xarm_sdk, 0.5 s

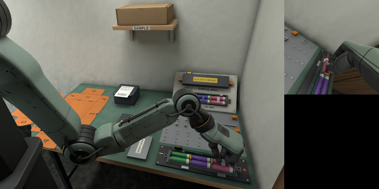R 52 -595 54, -2 -6 -100, -43 -90 6, 0, tips 20 43 148, 21 69 151, 8 54 76, -13 52 68. Base. Camera -344 -315 578, 86 -4 -51, -9 -99 -6
arm.set_servo_cartesian([51.9, -595.2, 54.3, 176.7, -0.5, -25.5])
arm.set_gripper_position(0)
arm.move_thumb(19.5, 42.7, 148.5)
arm.move_index(21.5, 69.1, 150.5)
arm.move_middle(8.4, 53.9, 76.1)
arm.move_ring(-13.3, 51.7, 67.6)
base.move(0.0, 0.0, 0.0)

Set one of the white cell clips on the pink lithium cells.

arm.set_servo_cartesian([52.7, -596.1, 51.2, 176.5, -0.9, -26.0])
arm.move_thumb(20.6, 50.2, 146.4)
arm.move_index(22.5, 62.0, 148.2)
arm.move_middle(8.3, 53.0, 76.5)
arm.move_ring(-13.3, 51.1, 68.0)
